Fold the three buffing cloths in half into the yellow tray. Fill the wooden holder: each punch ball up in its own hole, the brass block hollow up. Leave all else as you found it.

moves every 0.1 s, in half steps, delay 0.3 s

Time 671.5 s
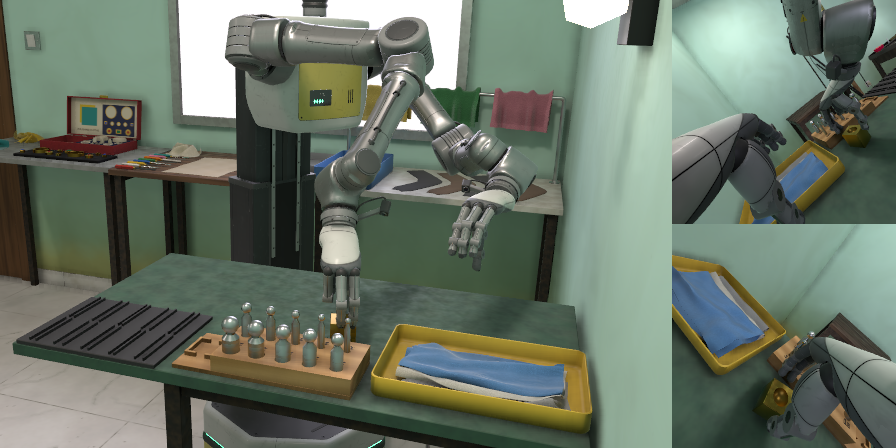C516 R508617514500600500499500400059t512513634i526588636m506589635r489543571e536506592 L563594527475587457544550575093t510504633i525394636m506394636r489393632e578566653

hold
hold
hold
hold
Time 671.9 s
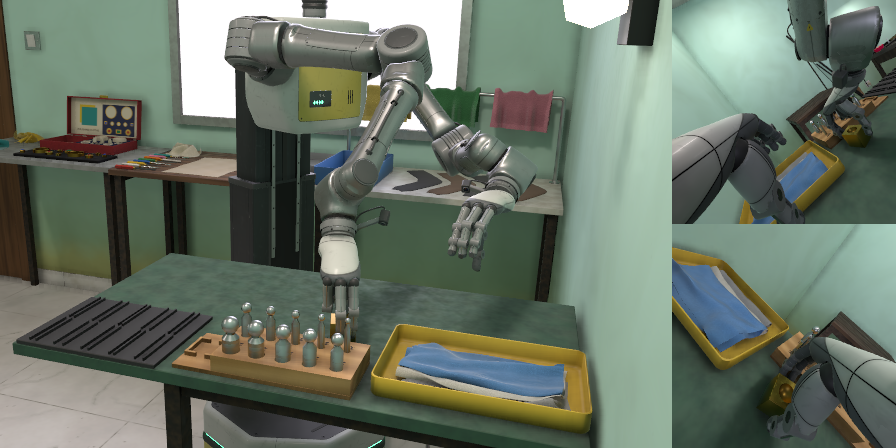C516 R508621514500600500499500400059t512513634i526588636m506589635r489543571e536510591 L563594527475587457544549575093t510504633i525394636m506394636r489393632e578567653

hold
R498498502
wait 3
Rt501505500i500496500m500496500
Rt501506500i500495500m500495500
Rt501506500i500495500m500495500
Rt501504500i500495500m500495500
Rt501503500i500495500m500495500
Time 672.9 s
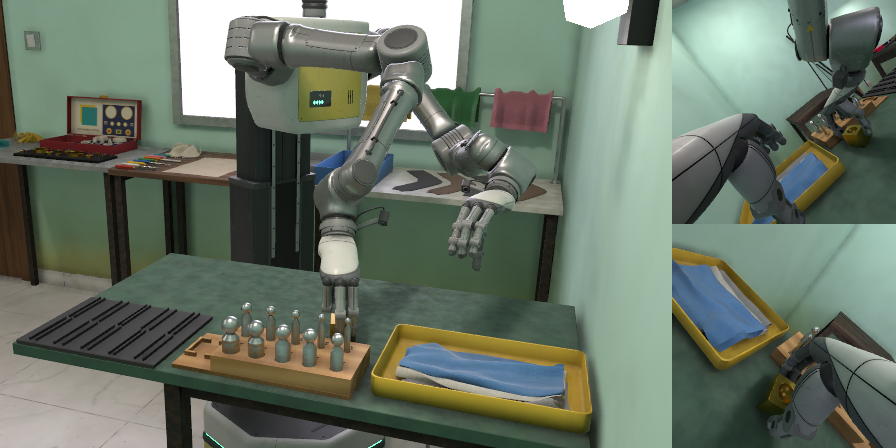C516 R508621514500600500499500400055t513515634i526587636m506587635r489543571e536510591 L563594527475587457544549575093t510504633i525394636m506394636r489393632e578567653

Rt500503500i500494500m500495500
Rt501503500i500499500m500499500
Rt501503501
Rt500506499i499495499m500496499
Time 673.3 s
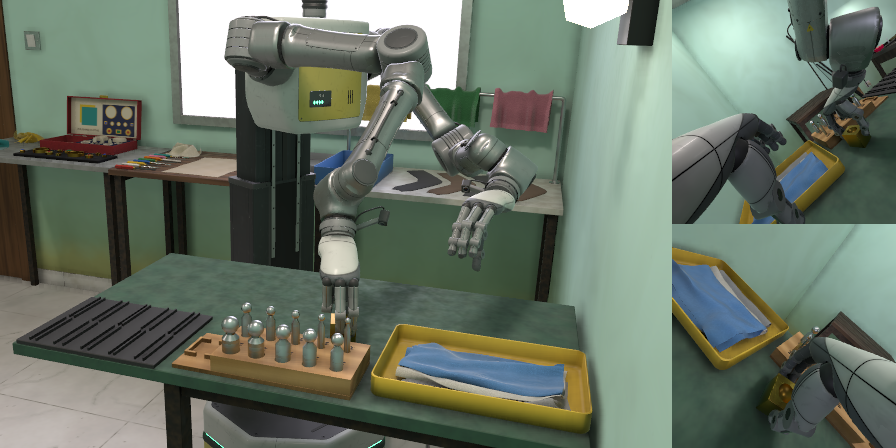C516 R508621514500600500499500400044t514521634i526581636m506581636r489543571e536510591 L563594527475587457544549575093t510504633i525394636m506394636r489393632e578567653

Rt502522495i498485497m500487496r500500497
Rt504536487i498477494m500479493
Rt504540484i498476493m499478491r500500497
Rt504541484i498475493m499477492r500500497
Rt504541484r500500497
Rt504541484r500500497
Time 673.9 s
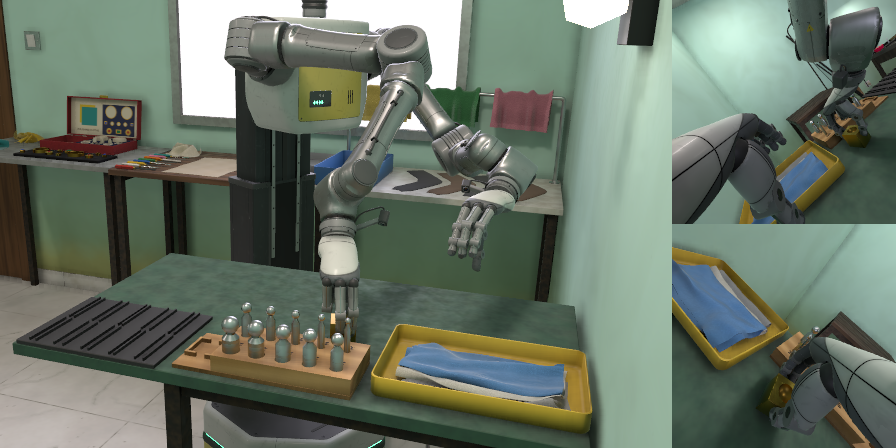C516 R508621514500600500499500400039t514524634i526579635m507579635r489543568e536510591 L563594527475587458544549575093t510504633i525394636m506394636r489393632e578567653

Rt504541484r500500497
Rt504541484r500501497
R499494504t504541484r500501497
R499488504t504541484
R497480504t504541484r500501498
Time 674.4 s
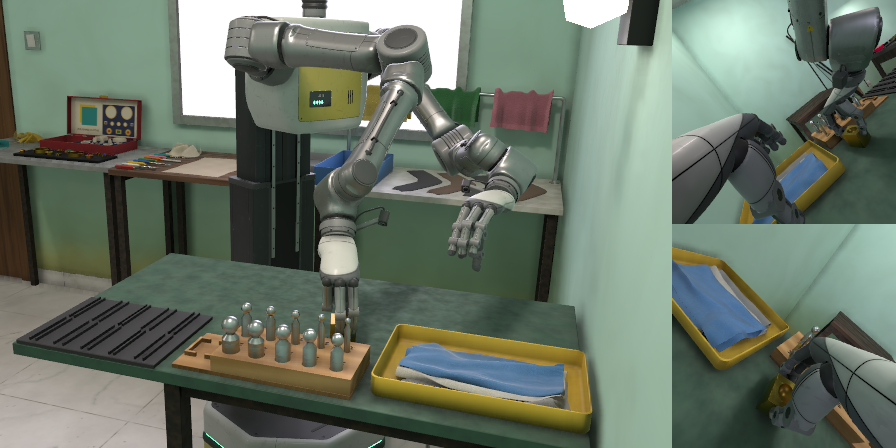C516 R508621514500600500499500400038t514524634i527579635m507579635r489544565e536510591 L563594527475587457544549575093t510504633i525394636m506394636r489393632e578567653

R497470504t504542483
R491462505t504542483r500501499
R481460507498502500500t504542483r499502499e495468491
R466462511500504502500t504542483e495472491
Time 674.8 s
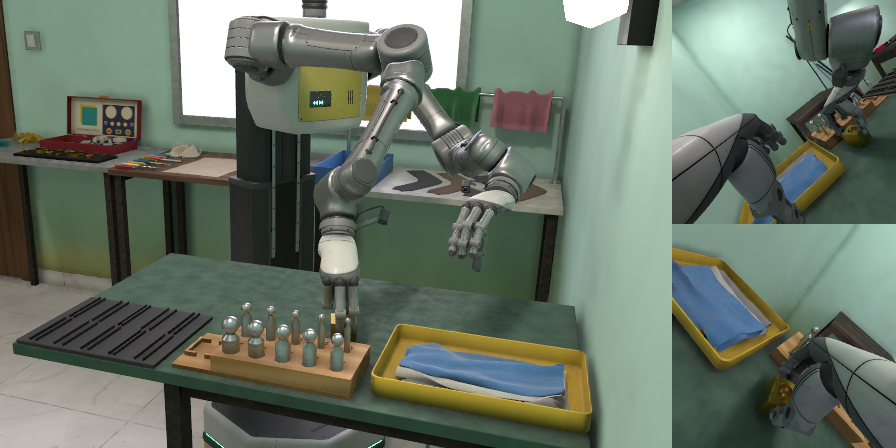C516 R508620514500600501499501400038t514524634i527578635m507579635r489545562e536509591 L563594527475587458544549575093t510504633i525394636m506394636r489393632e578567653

R456470514500506500500t504542483e495484491
R445480517500508500500t504542483e495502489
R437486519500510500500t505542483e493508489 Le499496494
R435486519500510500500t505542483e492508487 Le499496496
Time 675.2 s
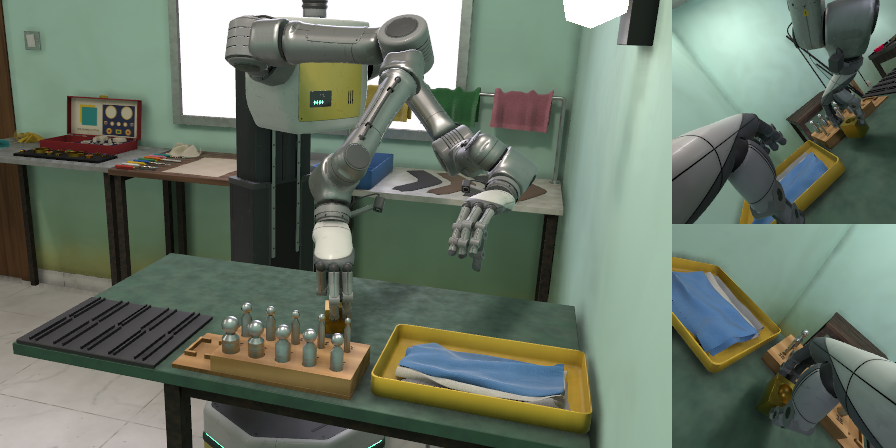C516 R504614515500600500498500400038t514524634i527578635m507579636r489547560e536504592 L563594527475587458544549575093t510504633i525394636m506394636r489393632e578567653

R433488519500510502500t505542483e490504482
R433490519500510502500t505542483e491508481
R433490517500512500500t505542483e490518484
R431492515500512500500t505542483e488528482 Le501500494
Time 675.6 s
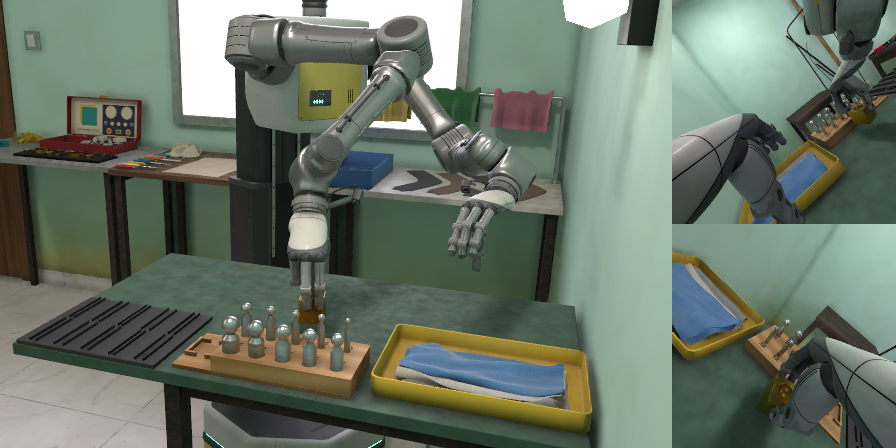C516 R492612518501600500492500400038t514524634i527578635m507579636r488547560e535505591 L563594527475587458544549575093t510504633i525394636m506394636r489393632e577567653

R432490509500512500500t505542483e485516476
R431492504500510502500t505542483e478512467
R432494498500510502500t505542483e475510462
R435496491500510500500t505542483e470510457
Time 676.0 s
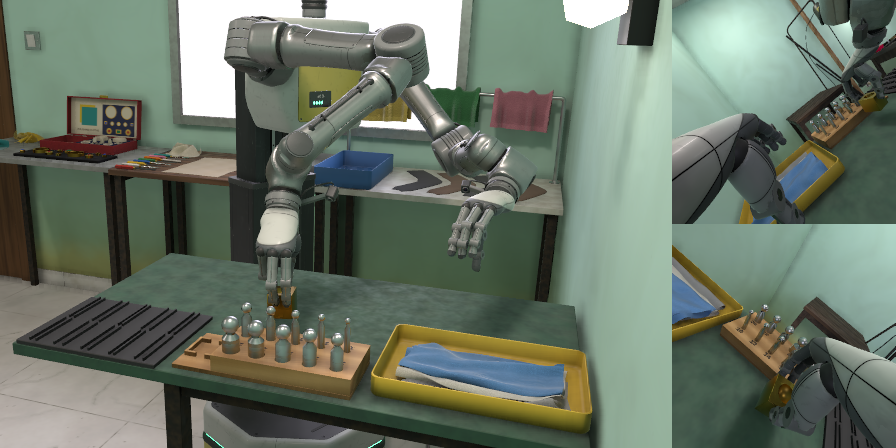C516 R479611521500600500484500401038t514524634i527578635m507579636r488547560e534510588 L563594527475587458544549575093t510504633i525394636m506394636r489393632e578567653

R439492477500510500500t505542483e464502453
R444494466t505542483e461500450
R454496457500506502500t505542483e460502454
R464496453t505542483e463496459
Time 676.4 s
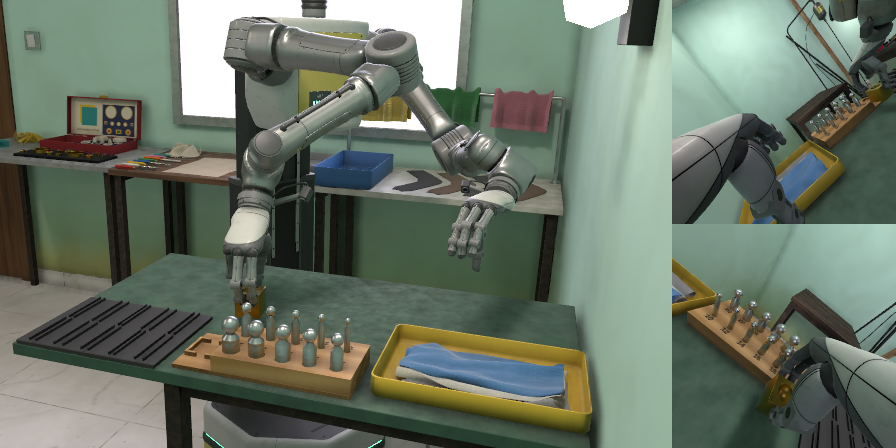C516 R465611520500600500477500403038t514524634i527578635m507579636r488547560e529513580 L563594527475587458544549575093t510504633i525394636m506394636r489393632e578567653

R477494450498504500500t505542483e465492463
R482496455t505542483e472502472
R485498462498502500500t505542483e482524485
R490502468t505542483e491532495
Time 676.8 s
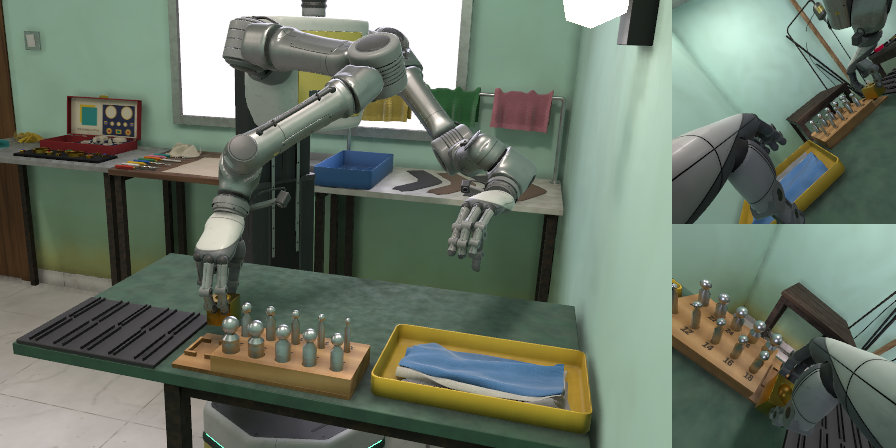C516 R455612511500600501473501404038t514524634i527578635m507579636r488547560e520513571 L562594527475587458544549575093t510504633i525394636m506394636r489393632e578567653

R493504475t505542483e490536497
R494506483t505542483
R495506491t505542483
R498502498t505542483
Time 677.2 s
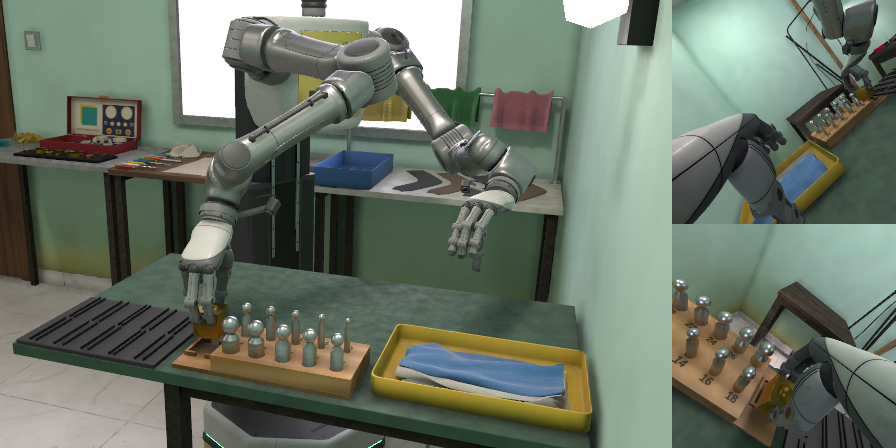C516 R452613502500600501471501404038t514524634i527578635m507579636r488547560e516516567 L563594527475587458544549575093t510504633i525394636m506394636r489393632e578567653

Rt505542483
Rt505542483
Rt505542483
Rt505542483
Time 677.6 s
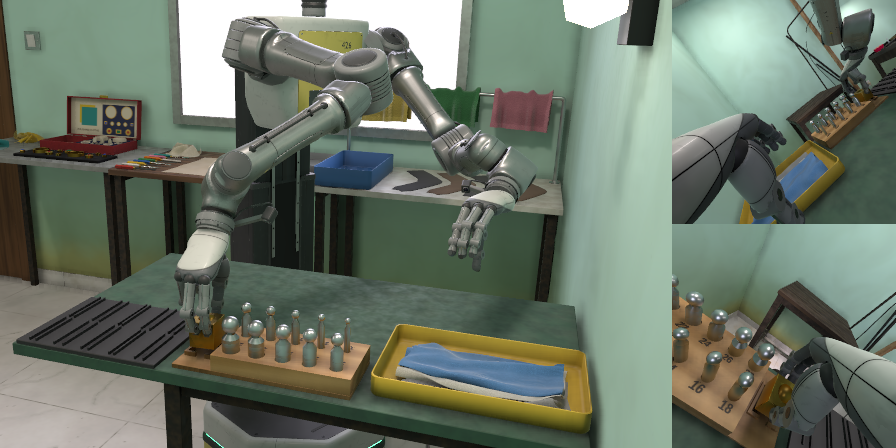C516 R451615499500600500471500404038t514524634i527578635m507579636r488547560e515520566 L563594527475587458544549575093t510504633i525394636m506394636r489393632e578567653

R499494504t505542483
Rt505542483
R501494504t505542483
Rt505542483
Rt505542483
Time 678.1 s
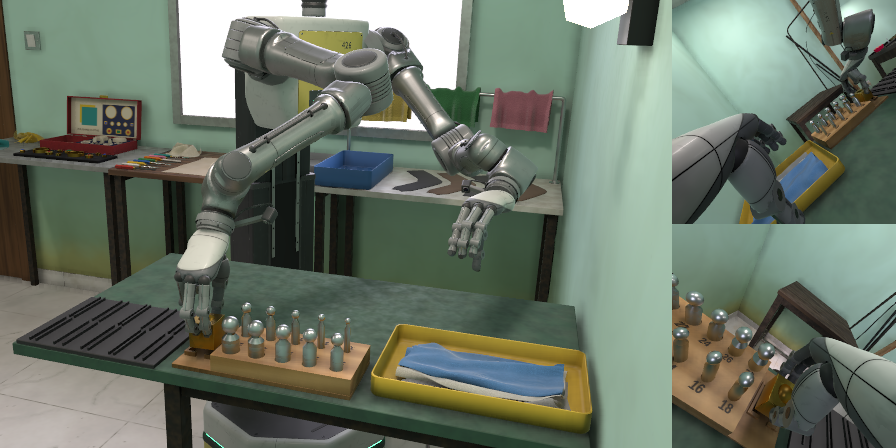C516 R451615499500600500471500404038t514524634i527578635m507579636r488547560e515521566 L563594527475587458544549575093t510504633i525394636m506394636r489393632e578567653

Rt505542483i496477494
Rt505542483
Rt505542483
Rt505542483
Rt505542483i498476493
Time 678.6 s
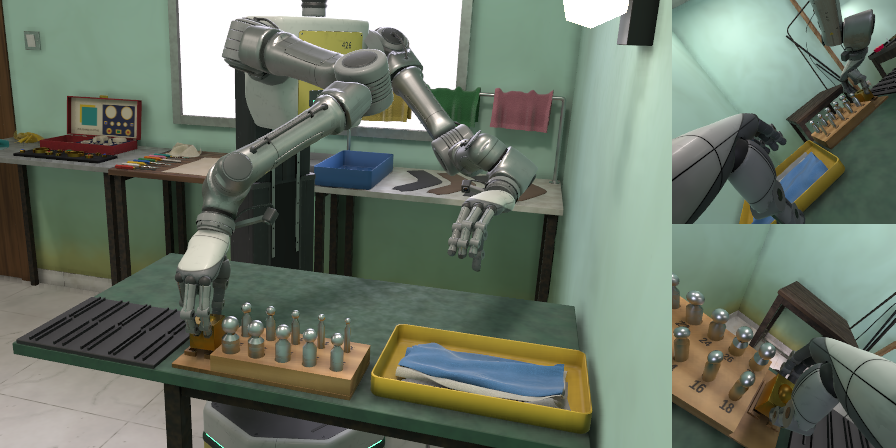C516 R451616499500600500471500404038t514524634i526578636m507579636r488547560e515521566 L563594527475587458544549575093t510504633i525394636m506394636r489393632e578567653

Rt505542483
Rt505542483
Rt505542483
R499494506t505542483
R499496506t505542483
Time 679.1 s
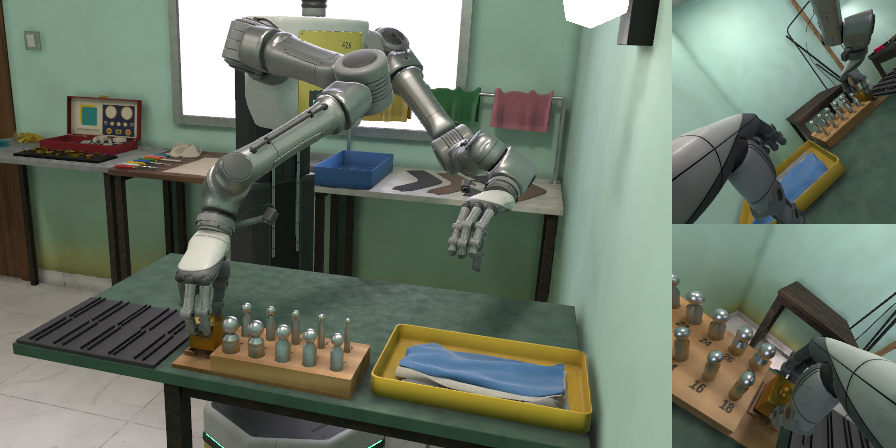C516 R451616499500600500471500404038t514524634i526578636m507579636r488547560e515521566 L563594527475587458544549575093t510504633i525394636m506394636r489393632e578567653

R499500504t505542483
R499500504t505542483
R499500504t505542483
R499500504t505542483
R499500504t505542483
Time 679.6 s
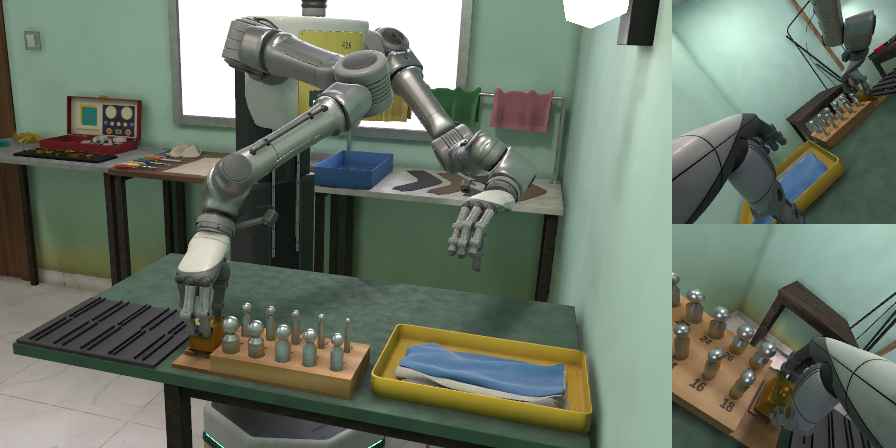C516 R451617499500600500471500404038t514524634i526578636m507579636r488547560e515521566 L563594527475587458544549575093t510504633i525394636m506394636r489393632e578567653

R501500504t505542483
R502500502t505542483
R502500502t505542483
R499496504t505542483
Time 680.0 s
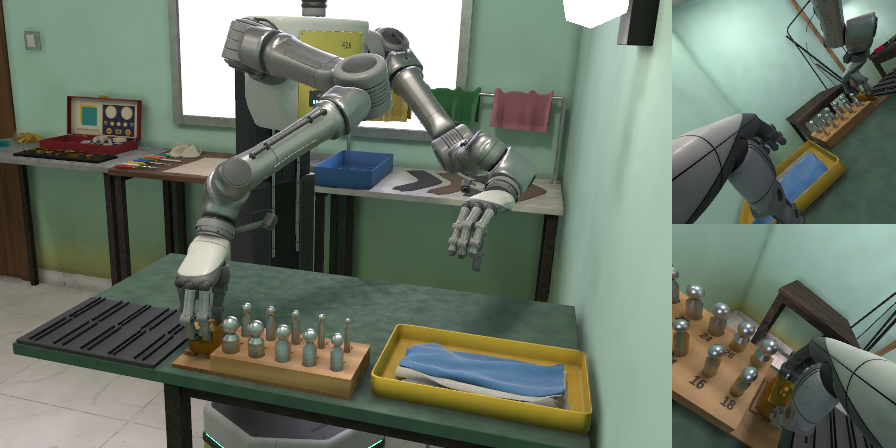C516 R451618499500600500471500404038t514524634i526578636m507579636r488547560e514523566 L563594527475587458544549575093t510504633i525394636m506394636r489393632e578567653

Rt505542483
Rt505542483
Rt505542483
Rt505542483
Rt505542483
Rt505542483
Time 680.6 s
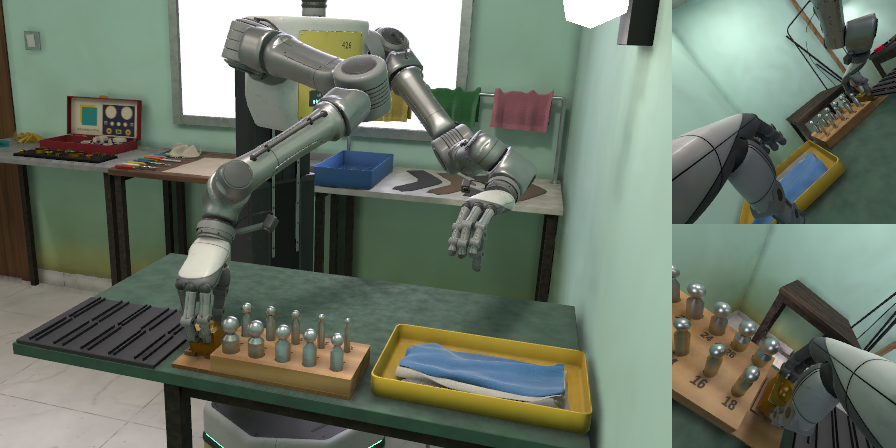C516 R451619499500600500471500404038t514524634i526578636m507579636r488547560e514524566 L563594527475587458544549575093t510504633i525394636m506394636r489393632e578566653

Rt505542483
Rt504542483
R499500504t504537487i498480495m499481494
Rt501516497i499491499m500492498
R499500504t500499500i500501500m500500501
Rm500501500
Ri500501500
Rt500500499m500500499
Rt500499500i500502500m500502500
Rt499494499i500505499m500506499r500499502
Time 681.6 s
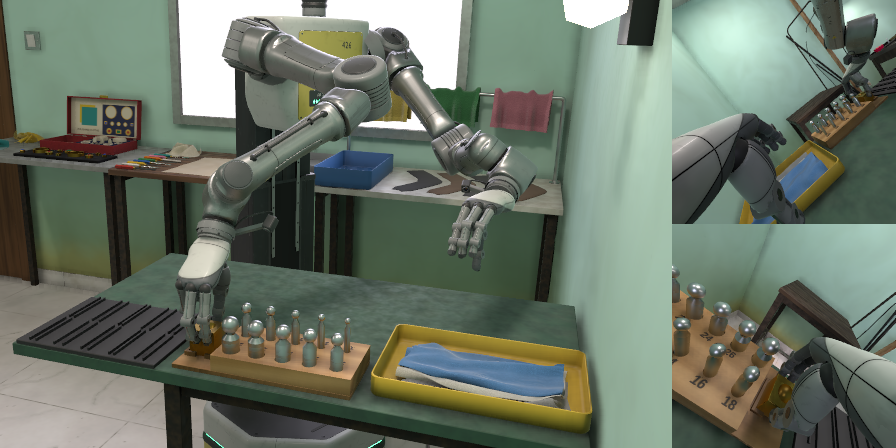C516 R451619499500600500471500404042t514522634i526580636m507580636r488547560e514524566 L563594527475587457544549575093t510504633i525394636m506394636r489393632e578566653

Rt498491500i499509499m500510499r500499505
Rt498491500i499509500m500510500r500499505
Rt499491500i500510500m500510500r501499506
Rt499491500i500509500m500509500r501499505
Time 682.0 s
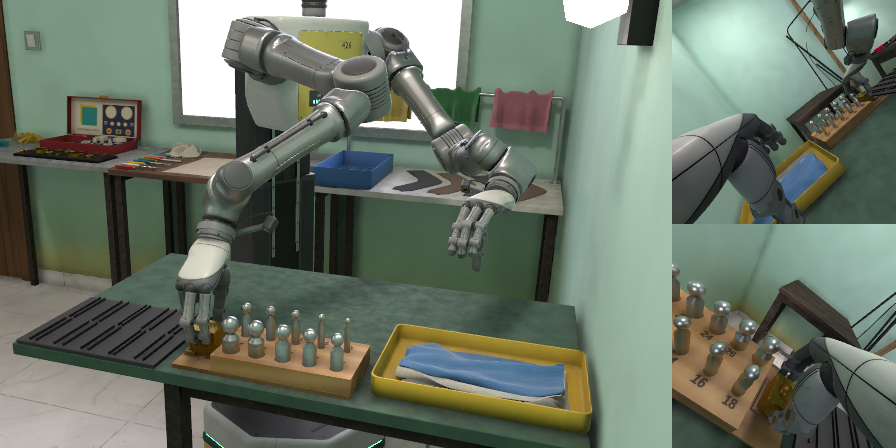C516 R451619499500600500471500404050t513518634i526584636m507584635r488547561e514524566 L563594527475587457544549575093t510504633i525394636m506394636r489393632e578566653

Rt498490500i500510500m500510500r500498505
Rt498490500i500511500m500511500
Rt498490500i500510500m500511500r500499502
Rt498490500i500511499m500510500
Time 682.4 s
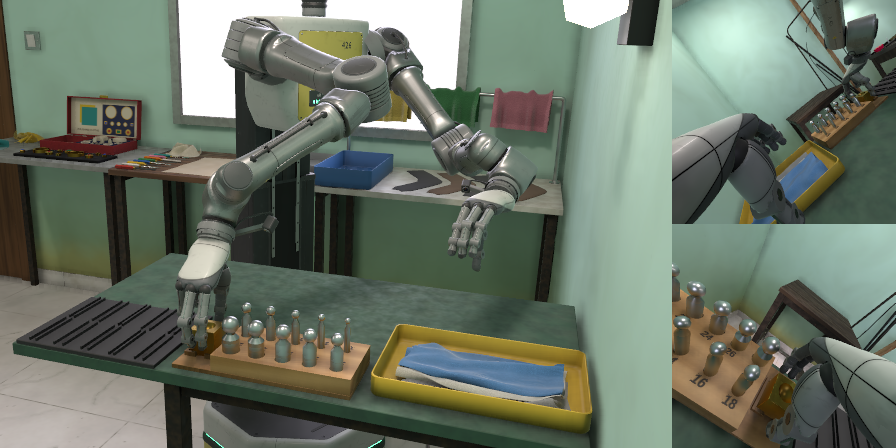C516 R451619499500600500471500404074t511507634i526596635m507597635r489545568e514524566 L563594527475587457544549575093t510504633i525394636m506394636r489393632e578566653

Rt499491499
hold
hold
hold
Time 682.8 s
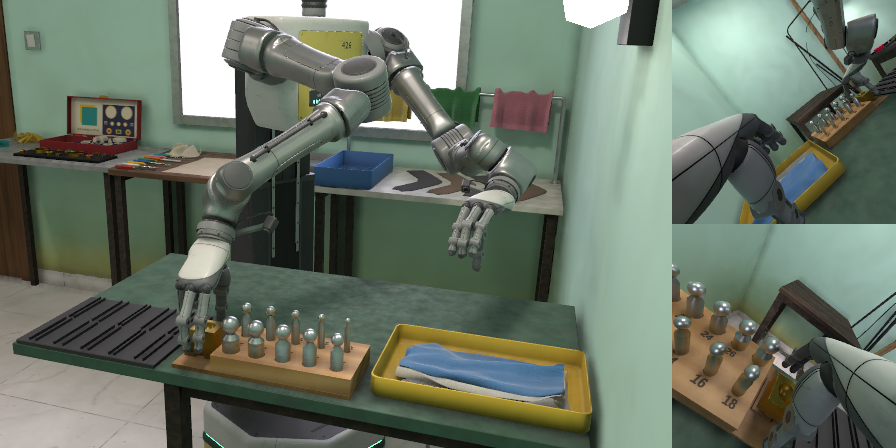C516 R451619499500600500471500404101t509493634i526611635m507611636r489544571e514524566 L563594527475587457544549575093t510504633i525394636m506394636r489393632e578566653

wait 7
R499490504
R499480504
R499466504
R498456502
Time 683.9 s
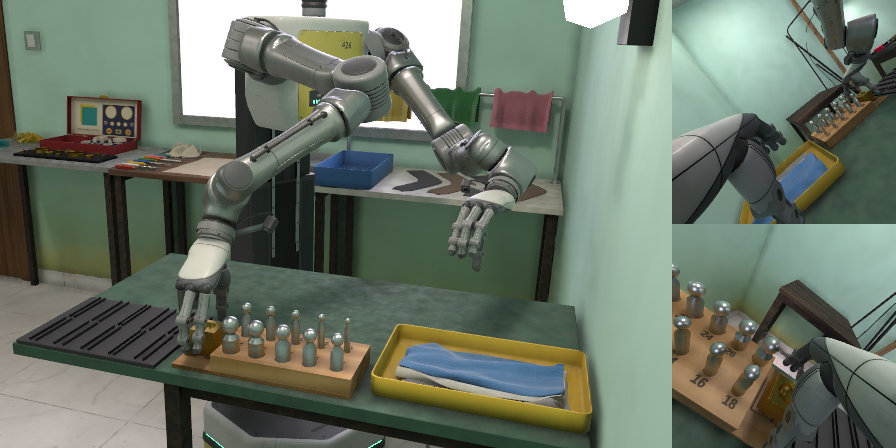C516 R451619499500600500471500404104t509490633i526613635m507612636r489544571e514524566 L563594527475587457544549575093t510504633i525394636m506394636r489393632e578566653

R495442505e505456497
R492434513498500502500e510448501
R490430529496500501500e518460513
R488434545492500503500e527476524
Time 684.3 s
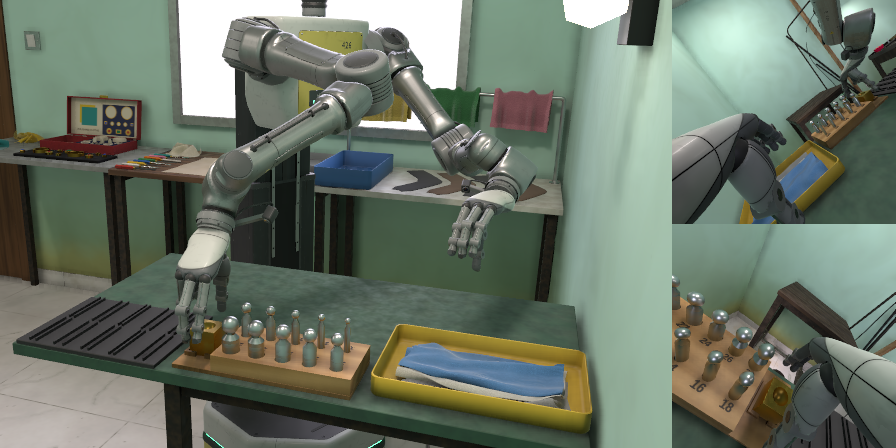C516 R451614499500600500471500404104t509490633i526613635m507612636r489544571e515520567 L563594527475587457544549575093t510504633i525394636m506394636r489393632e578566653

R484442558490500503500e530488528
R481452564487500504500e530498530
R480460570487500504500
R480468574488500502500
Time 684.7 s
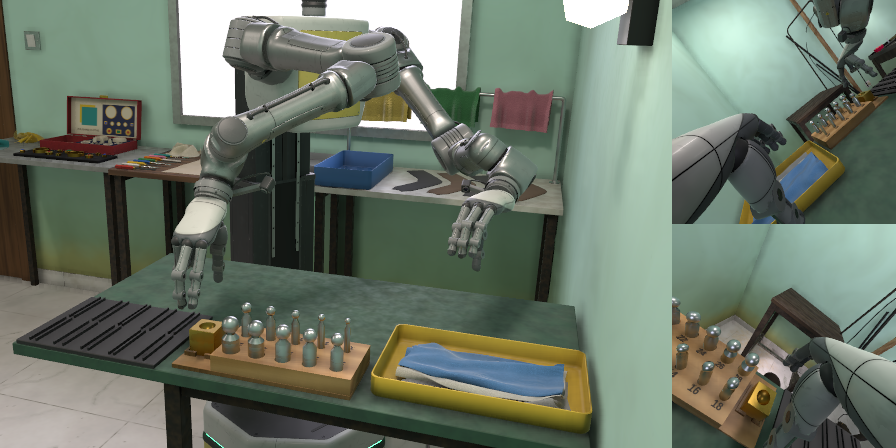C516 R449601504499600496471496404104t509490633i526613635m507612636r489544571e519512569 L563594527475587458544549575093t510504633i525394636m506394636r489393632e578566653

R480476574490500503500
R478482568492500503500
R482488558494500501500e508522513
R487492549494500501500e507516511
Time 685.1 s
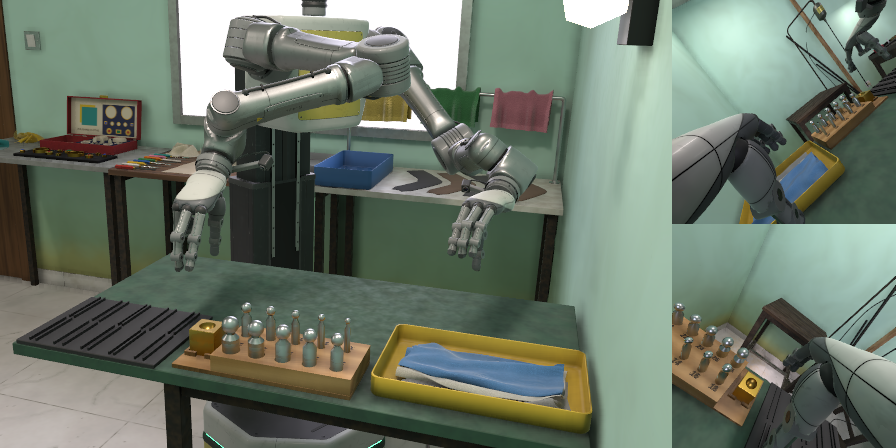C516 R445592517496599487472487405104t509490633i526613635m507612636r489544571e525514576 L563594527475587458544549575093t510504633i525394636m506394636r489393632e577566653

R488496539
R492498529496500501500
R496498518498500500500
hold
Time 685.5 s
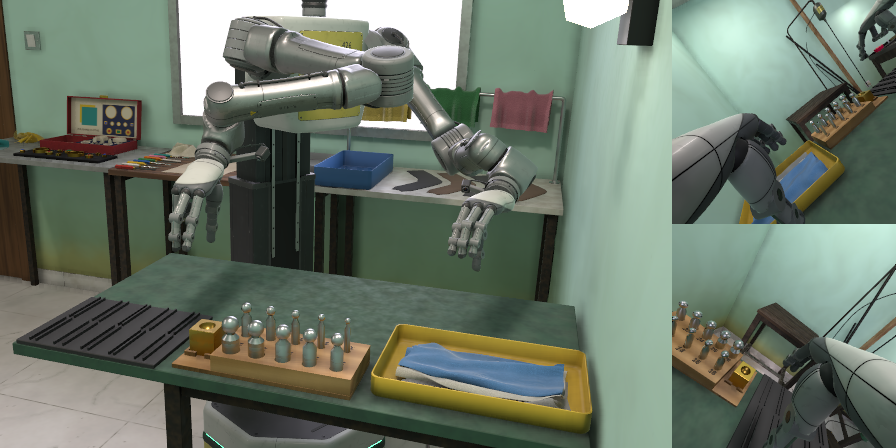C516 R442589528494598481472481406104t509490633i526613635m507612636r489544571e527519579 L563594527475587458544549575093t510504633i525394636m506394636r489393632e578566653

hold
hold
hold
hold
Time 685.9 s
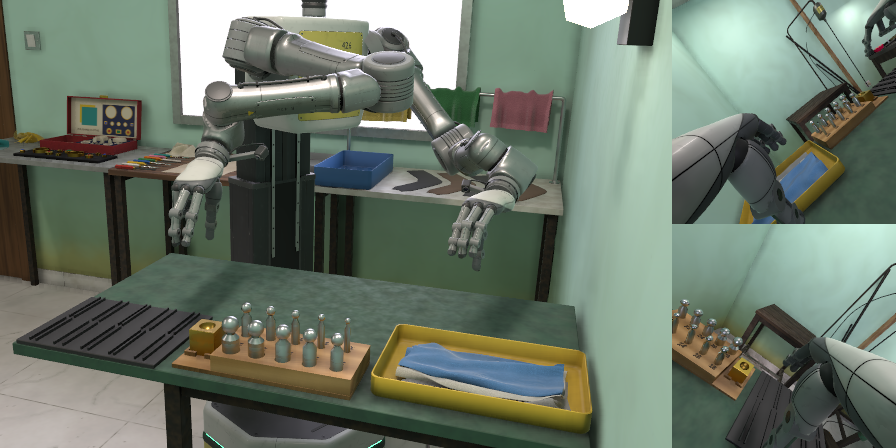C516 R441589532494598480472479406104t509490633i526613635m507612636r489544571e527521580 L563594527475587457544549575093t510504633i525394636m506394636r489393632e578566653

hold
hold
hold
hold
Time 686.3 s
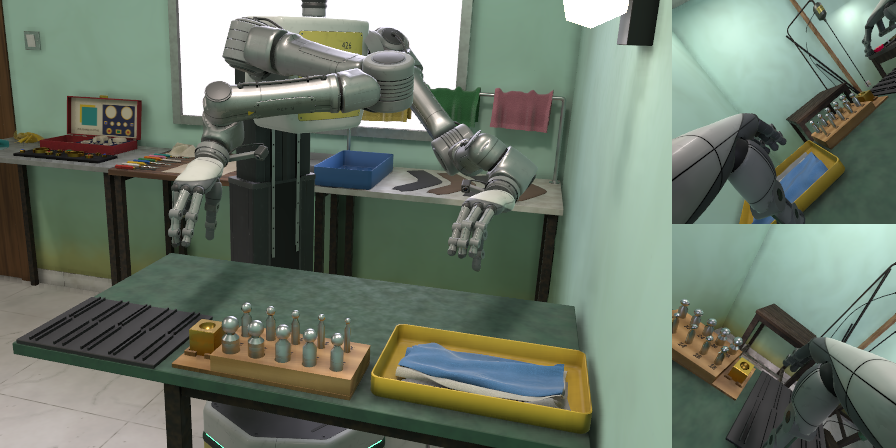C516 R441589532494598480472479406104t509490633i526613635m507612636r489544571e527521580 L563594527475587457544549575093t510504633i525394636m506394636r489393632e578566653

hold
hold
hold
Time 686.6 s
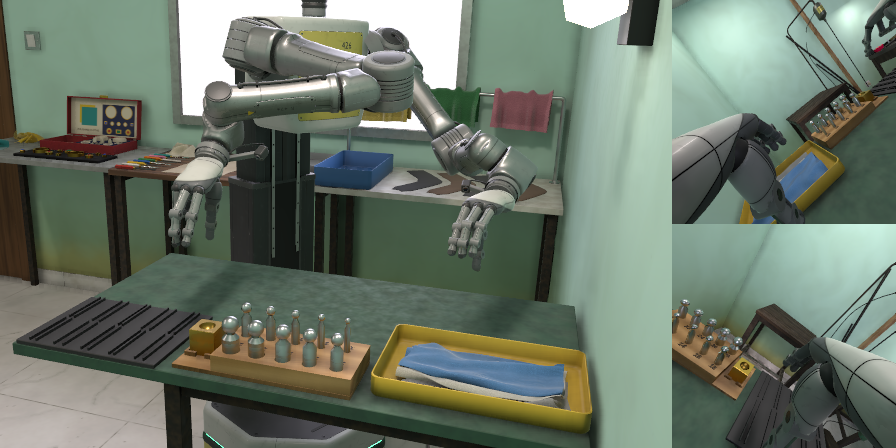C516 R441589532494598480472479406104t509490633i526613635m507612636r489544571e527521580 L563594527475587457544549575093t510504633i525394636m506394636r489393632e578566653

hold
hold
hold
hold
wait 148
done
